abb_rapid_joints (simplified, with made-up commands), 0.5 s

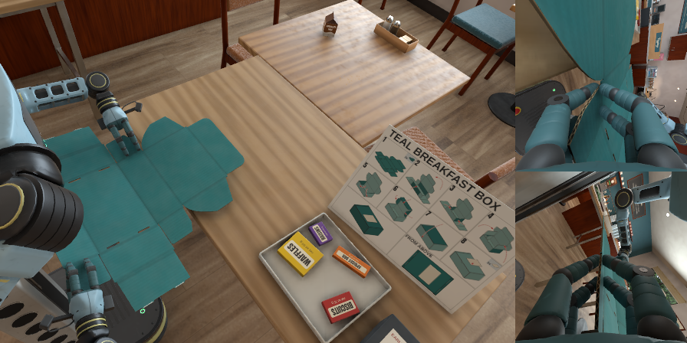R joints -64 7 15 105 106 -92 -117, 57 -131 45, 18 98 -7, 35 0 94, 0, tips 18 -6 131, 19 7 130, -19 8 132, -19 -5 131. L joints -16 23 1 102 86 -86 78, 322 136 37, -3 -89 -45, -15 -44 88, 0, tips 18 4 128, 19 -9 131, -19 -12 128, -19 4 129. Torso joints 732. Base. Camera 122 -582 899, 44 41 -80, 78 -61 11
T_ROB_R: MoveAbsJ [-64.2,7.1,14.8,104.6,105.7,-92.2,-116.6], v10, fine, tool0;
T_ROB_R: g_MoveTo 0.0;
T_ROB_R: Set_thumb [18.2,-5.9,131.1];
T_ROB_R: Set_index [18.6,7.3,130.0];
T_ROB_R: Set_middle [-18.6,8.1,131.6];
T_ROB_R: Set_ring [-18.6,-5.2,130.9];
T_ROB_L: MoveAbsJ [-16.1,23.0,0.5,101.7,85.6,-85.6,78.5], v10, fine, tool0;
T_ROB_L: g_MoveTo 0.0;
T_ROB_L: Set_thumb [18.5,4.2,128.4];
T_ROB_L: Set_index [18.6,-9.4,131.1];
T_ROB_L: Set_middle [-18.6,-12.4,128.2];
T_ROB_L: Set_ring [-18.6,3.5,129.0];
Set_torso [731.5];
Set_base [0.0,0.0,0.0];

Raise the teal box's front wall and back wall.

T_ROB_R: MoveAbsJ [-62.8,5.1,19.5,123.0,96.8,-95.1,-45.6], v150, fine, tool0;
T_ROB_R: Set_thumb [18.3,8.8,123.9];
T_ROB_R: Set_index [18.6,-11.3,119.7];
T_ROB_R: Set_middle [-18.6,-15.3,118.6];
T_ROB_R: Set_ring [-18.6,16.0,118.1];
T_ROB_L: MoveAbsJ [-27.1,19.4,7.7,113.3,88.4,-78.4,51.9], v100, fine, tool0;
T_ROB_L: Set_thumb [18.5,-4.5,124.1];
T_ROB_L: Set_index [18.6,15.0,117.2];
T_ROB_L: Set_middle [-18.6,-7.8,126.7];
T_ROB_L: Set_ring [-18.6,-11.8,120.0];
